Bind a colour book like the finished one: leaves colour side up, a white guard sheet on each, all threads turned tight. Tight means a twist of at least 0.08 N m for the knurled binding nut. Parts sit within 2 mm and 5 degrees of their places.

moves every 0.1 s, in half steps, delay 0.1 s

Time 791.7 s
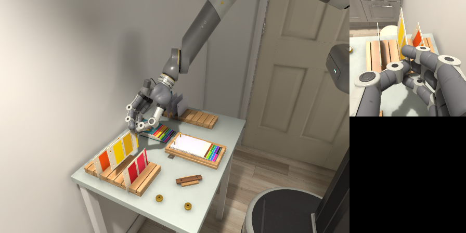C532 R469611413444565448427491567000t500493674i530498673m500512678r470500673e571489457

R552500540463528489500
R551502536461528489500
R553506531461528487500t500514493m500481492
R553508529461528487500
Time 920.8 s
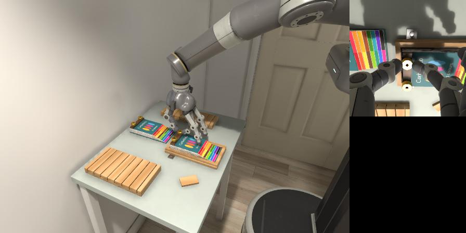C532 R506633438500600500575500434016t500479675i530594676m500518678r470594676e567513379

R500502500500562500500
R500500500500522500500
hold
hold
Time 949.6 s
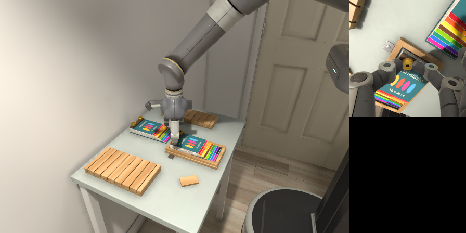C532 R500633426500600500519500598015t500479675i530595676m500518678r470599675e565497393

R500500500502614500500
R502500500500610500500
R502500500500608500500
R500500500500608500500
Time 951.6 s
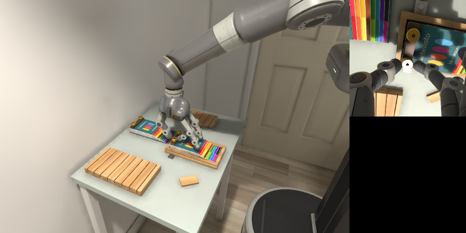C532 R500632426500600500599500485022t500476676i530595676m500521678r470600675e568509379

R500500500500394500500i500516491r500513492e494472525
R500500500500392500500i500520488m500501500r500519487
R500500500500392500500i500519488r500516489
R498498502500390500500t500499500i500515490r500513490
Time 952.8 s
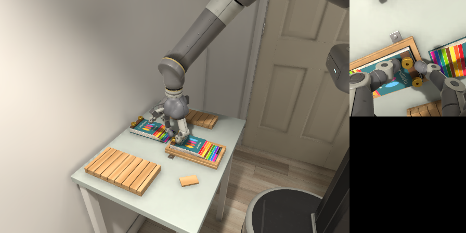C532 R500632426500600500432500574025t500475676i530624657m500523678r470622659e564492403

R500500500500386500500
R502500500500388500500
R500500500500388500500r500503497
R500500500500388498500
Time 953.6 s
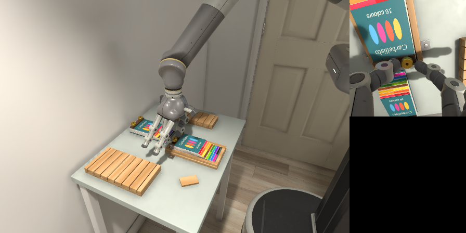C532 R499632426500600500449500414025t500475676i530624657m500523678r470622659e564488426

R502500500500388500500e501502538
R502500500500386500500
R502500500500386498500
R500500502500388498500
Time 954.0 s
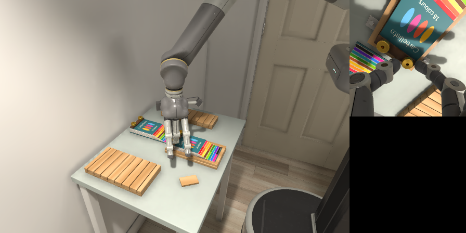C532 R500632426500600501534500406025t500475676i530624657m500523678r470622659e565489435

R500500502498388500500
R500500500498410500500
R500500500500456500500
R500500500500490500500
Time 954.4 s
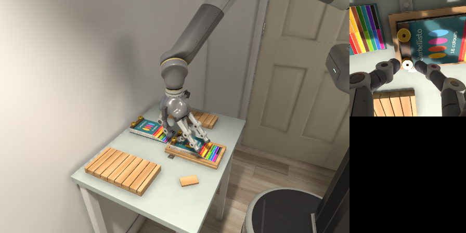C532 R500632426500600500583500444025t500475676i530624657m500523678r470622659e565491442

hold
hold
hold
R500502500t500504500m500496500r500502498
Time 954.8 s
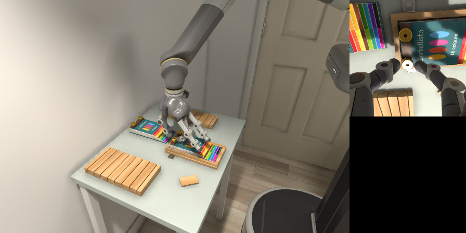C532 R500632426500600500583500444025t500475676i530624657m500523678r470622659e565491442

R500506500t500505500m500494500
R500506500t500505500
R500502500500510500500t500501500m500498499
R500502500500548500500t500503499i500497503m500493497r500502499
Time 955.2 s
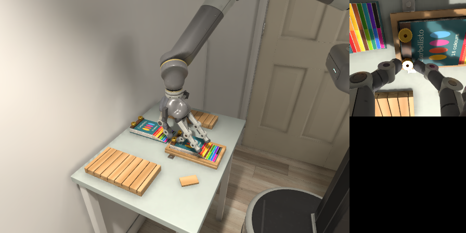C532 R500633426500600500581500442018t500478676i530624657m500520679r470621660e565491441

R500502498500590500500t500506497i500493506m500488495r500497502e496490460
R498500498500610500500t500507497m500487495r500493506
R498498500502614500500t500508497i500492506m500487496r500492506
R498498500502614500500i500492506r500492506
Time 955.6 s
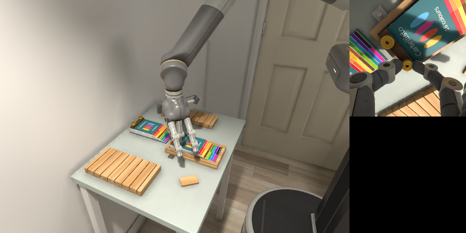C532 R500633426500600500528500404016t500479675i530618662m500518677r470618663e564490435

R498498500500614500500i500492506r500492506
R500498500500612500500i500492505r500492505
R500500502500612500500i500492505r500492505
R500500502500614500500i500492505r500496502
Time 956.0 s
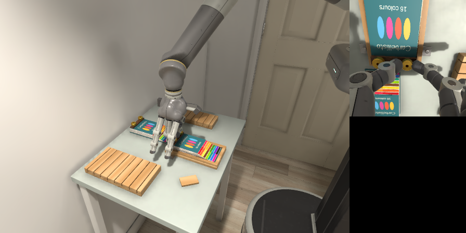C532 R499633426500600500436500424015t500479675i530607670m500517678r470606671e564489424

R500500502502614500500i500492505r500495503
R500500502502612500500
R500500502500612500500r500495503
R502500502500614500500e502508450
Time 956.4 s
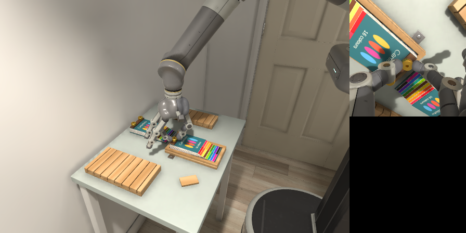C532 R499633426500600500400500501015t500479675i530600675m500517678r470601674e563490415

R502498502500614500500
R502500500502612500500
R502500502502612500500
R502500502500612500500
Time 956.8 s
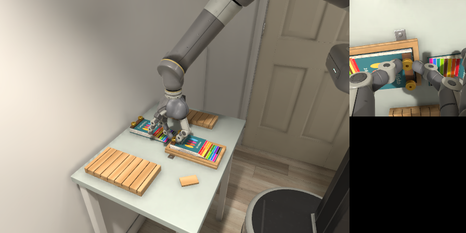C532 R499633426501600500437500578015t500479675i530600675m500517678r470600675e564493403

R502500500500612502500
R502500500500614500500
R502498500500614500500
R502500500502612500500
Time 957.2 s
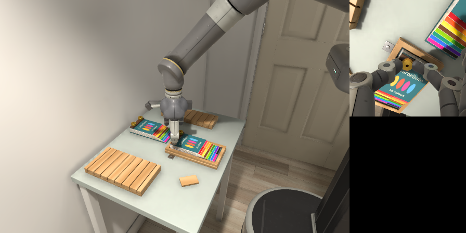C532 R500633426500600500519500598015t500479675i530600675m500517678r470600675e565497394

R502500500502612500500e510530449
R502500500500610500500
R500500500500608500500
R500500498500608500500
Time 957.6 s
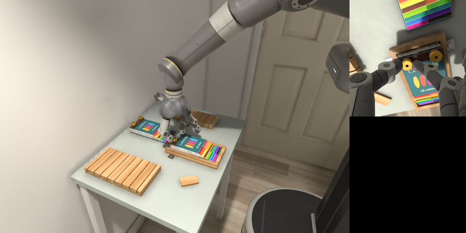C532 R500633426500600500581500559015t500479675i530600675m500517678r470600675e566502387

R500498498502608502500
R500498498502606500500
R500500500500604500500
R500500500500604502500e507538471
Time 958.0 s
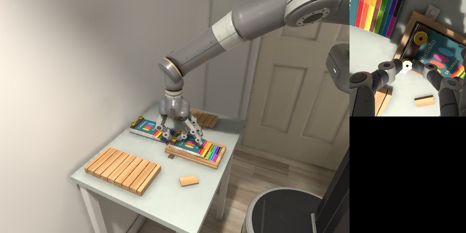C532 R500633426500600500595500470015t500479675i530600675m500517678r470600675e568511378

R500498500500602502500
R500500498500582500500
R500500500500542500500
hold
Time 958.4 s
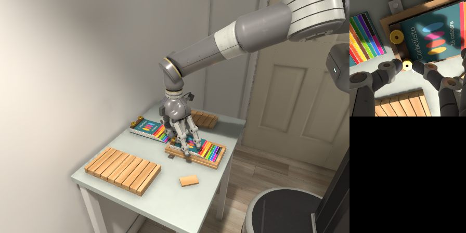C532 R500633426500600500564500424015t500479675i530600675m500517678r470600675e569517374

hold
R500496500t500507498m500490496
R500492500500490500500t500503499m500496499
R500492500500454500500t500499500m500501500
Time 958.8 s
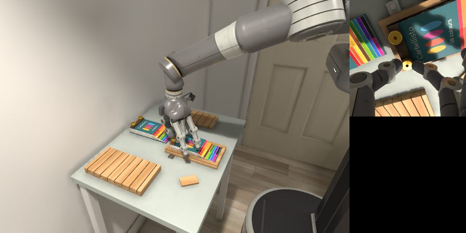C532 R500633426500600500564500423015t500479676i530600675m500517678r470600675e569517374

R500496500500418500500t500498500m500502500
R500498502500400500500t500497500m500503500e494470521
R502500502500396500500t500497500
R500500500500396498500
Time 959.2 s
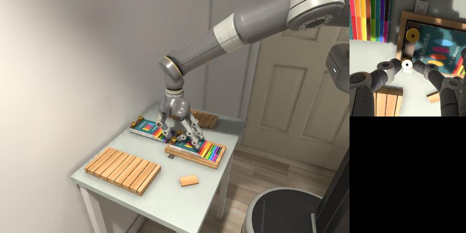C532 R500633426500600500599500485021t500476676i530600675m500520678r470600675e568510378

R500498500500394500500i500512493m500502500r500512493
R500498502500392500500i500515491r500518488
R500498502500392500500i500514491r500517488
R498500500500392500500i500509493m500501500r500510492
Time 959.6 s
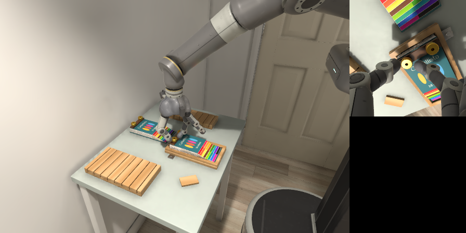C532 R500632426500600500578500563024t500475676i530613667m500522678r470613667e566502386

R500500500500390500500i500506495
R500500500500388498500i500505496
R500498502500388498500i500507495r500506495e493480539
R500498500498386500500r500504497
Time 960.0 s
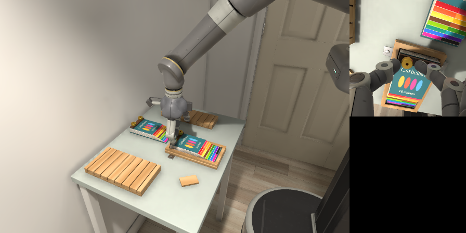C532 R500632426500600500513500599025t500475676i530616664m500523679r470616665e565497393

R500500500498386500500i500505496r500505496
R500500500500388500500i500505496r500505496
R500500500500388500500i500505496r500505495
R500500500500388500500r500504496
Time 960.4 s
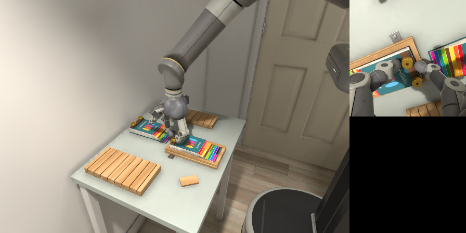C532 R500632426500600500432500574025t500475676i530622659m500523679r470621661e564492403

R500500500500388500500r500504496
R500500500500386498500r500503497
R500498500500386498500
R500498500500388500500
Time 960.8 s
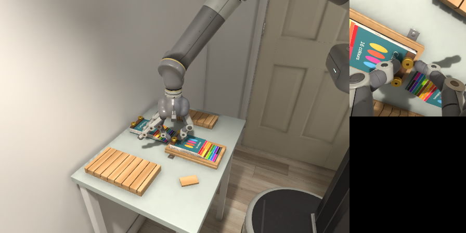C532 R499632426500600500400500494025t500475676i530625657m500523679r470620662e564489413

R502500500500388500500r500503497e501494538
R502500500500388498500r500503497
R500500500500388498500r500503497
R500500500498388500500r500503497
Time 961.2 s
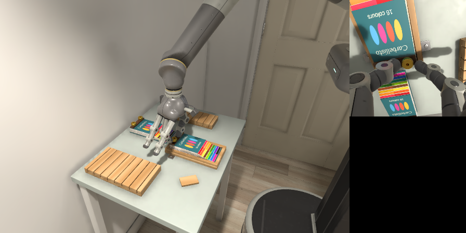C532 R499632426500600501449501414025t500475676i530625657m500523679r470617664e564488425

R502500500498388500500r500504496
R502500500500388500500
R502500500500388500500r500506495
R502502502500388500500e503506534
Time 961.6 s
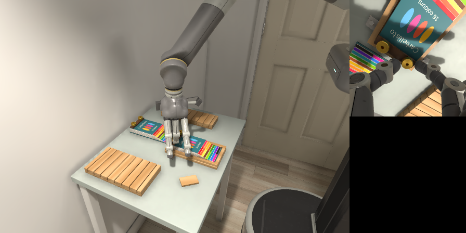C532 R500632426500600500534500406025t500475676i530625657m500523679r470616665e565489435

R500500502500386500500
R500500500500408500500r500505496
R500500500500456500500r500505496
R500500500500490500500r500505496
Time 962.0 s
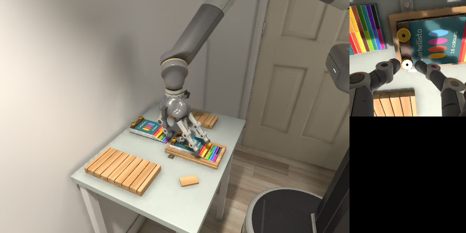C532 R500632426500600500583500445025t500475676i530625657m500523679r470620661e565490441

Rr500504496
hold
R500502500t500505500m500494499
R500504500
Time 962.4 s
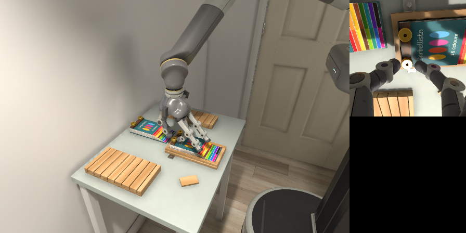C532 R500632426500600500583500445023t500475676i530625657m500522678r470624657e565491441

R500506500500502500500m500495500
Rt500501499m500498499
R502502500500522500500t500503498i500496503m500493497r500497503
R502502500500566500500t500506497i500493506m500488495r500493506
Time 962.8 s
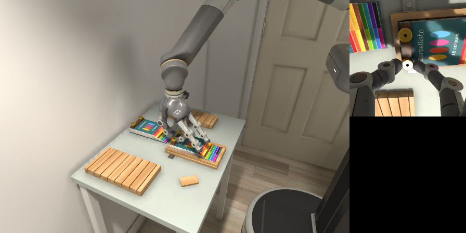C532 R500633426500600500579500439017t500478675i530624658m500519678r470624657e565491440

R500502500500600500500t500507497i500493506m500488495r500493506
R500500498500612500500t500507498i500492506m500489496r500492506
R500500500500614500500i500492506r500492506
R500500500500614500500i500492506r500492506
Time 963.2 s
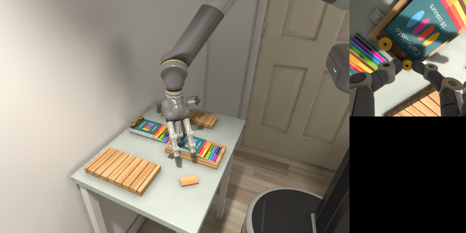C532 R500633426500600500509500400015t500479675i530614665m500517677r470615665e564489432

R498500500500614500500i500492505r500492505e498496454
R498500502500614500500i500492505r500492505
R500500502500612500500i500492505r500492505
R500500502500612500500i500492505r500492505
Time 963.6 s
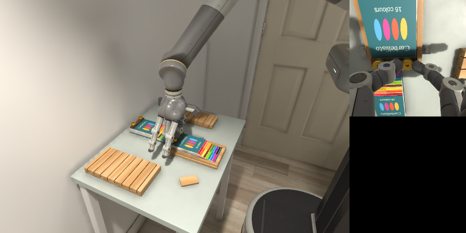C532 R499633426500600500429500430015t500479675i530605671m500517677r470605671e564489423

R500500502500614500500i500493504r500492504
R500502502500614500500
R500500502500612500500
R502500502500612500500r500497501e501510448
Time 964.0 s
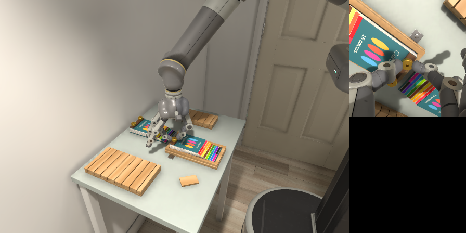C532 R499633426500600500400500510015t500479675i530599675m500517677r470597675e564490414

R502500502502612500500
R502500500502612500500
R502502500500614500500
R502500500500614500500
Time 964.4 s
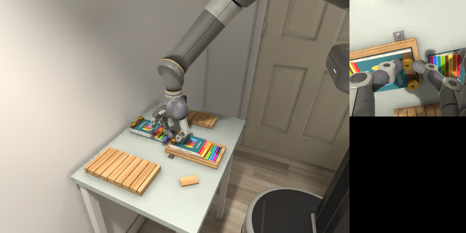C532 R499633426500600500444500583015t500479675i530599675m500518677r470595676e564493402

R502500500500612500500
R502502500500612500500
R502500500500614500500
R502500500502614500500
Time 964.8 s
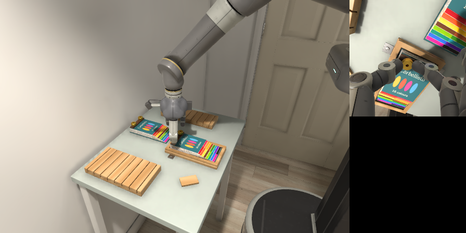C532 R500633426500600499528500596015t500479675i530599675m500517677r470595676e565498393

R502500500502612500500
R502500498500608500500
R502500498500608500500e508536457
R500500500502608500500
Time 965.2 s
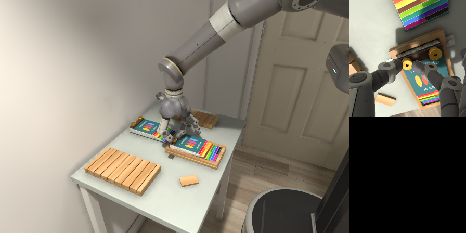C532 R500633426500600499591500542015t500479675i530599675m500517677r470595676e566505384

R500500498502608500500
R500500498500606502500
R500502500500602502500
R500500500500602500500
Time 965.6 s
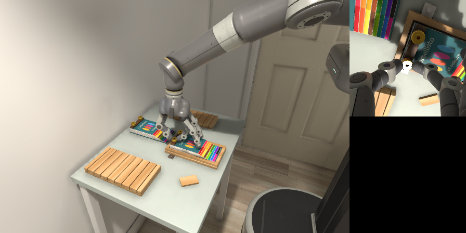C532 R500633426500600500593500463015t500479675i530599675m500517677r470595676e568512377

R498500500500600500500
R498500500500568500500
R500500500
R500500500500504500500
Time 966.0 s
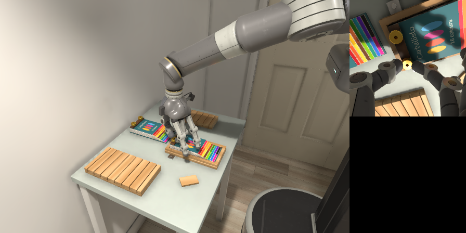C532 R500633426500600500563500423015t500479675i530599675m500517677r470595676e569517374

hold
hold
R500498500500498500500t500506498i500499500m500491497
R500494500500490500500t500502499m500496499
R500494500500454500500t500499500i500501500m500501500
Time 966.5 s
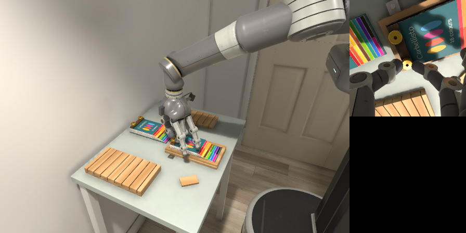C532 R500633426500600500564500423015t500479675i530598675m500517677r470595676e569516374

R500496502500414500500t500498500i500501500m500502500e493476517
R500498502500396500500t500497500m500503500
R502500502500394500500
R500500500500394500500i500503498m500502500r500504498
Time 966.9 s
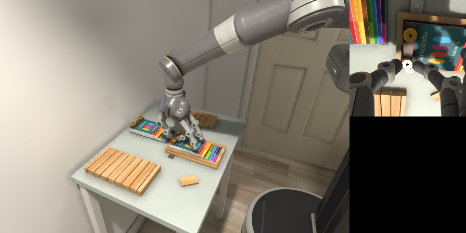C532 R500632426500600500597500477018t500477675i530599675m500519677r470595676e568509378

R500500500500392500500i500513492m500502501r500515492
R500498502500390500500t500499501i500519487m500503501r500517491
R500498502500390498500t500499501i500519487r500516490
R500500500500388500500t500499501i500514490r500515489
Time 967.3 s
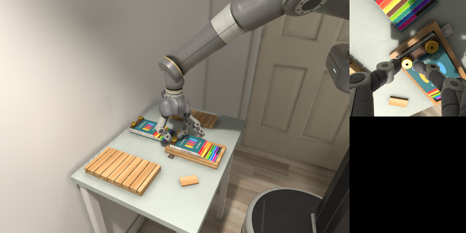C532 R500632426500600500582500558022t500476675i530613666m500522678r470610669e566502386

R498500500500388500500t500499500i500508493r500512490
R500498500500388500500r500509493e495476535
R500498500500388500500i500503497r500505496
R500500500500390498500
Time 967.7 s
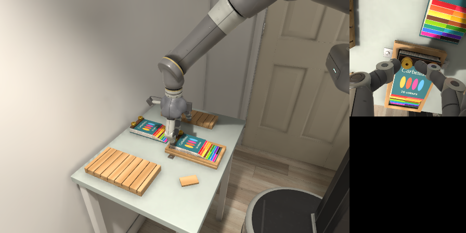C532 R500632426500600500519500598024t500475676i530620661m500523678r470622659e565497393

R500500500500388498500i500505496
R500500500498388500500i500505496
R500500500498388500500
R500498500500388500500i500501499
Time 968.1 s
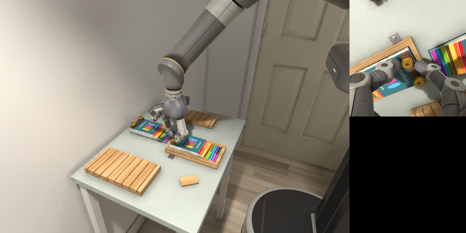C532 R500632426500600500430500571024t500475676i530624658m500523678r470624657e564491406

R500500500500390500500i500501499
R500500500500390500500
R500500500500388500500i500502498
R502500500500388498500
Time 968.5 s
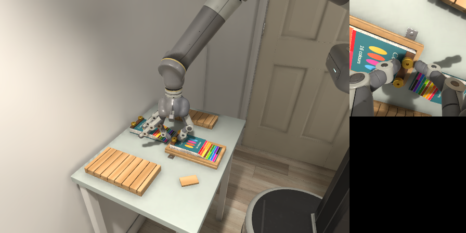C532 R499632426499600500400499492024t500475676i530623659m500523678r470624657e564489416

R502500500500388498500
R500500500500388500500e501498538
R502500500500390500500i500503497
R502500500500390500500
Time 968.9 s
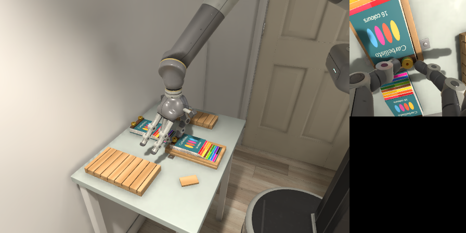C532 R499632426500600500433500426024t500475676i530623659m500523678r470624657e564488423

R500498502500388500500
R500500502500388500500
R500500500500388498500
R502500500500390498500
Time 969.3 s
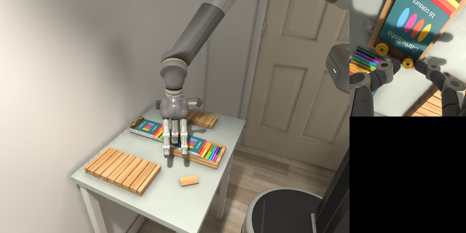C532 R500632426500600500524500403024t500475676i530622659m500523678r470624657e565489435

R500500500500390500500
R502500502498390500500e503508532
R500500502498392500500
R500500500500422500500
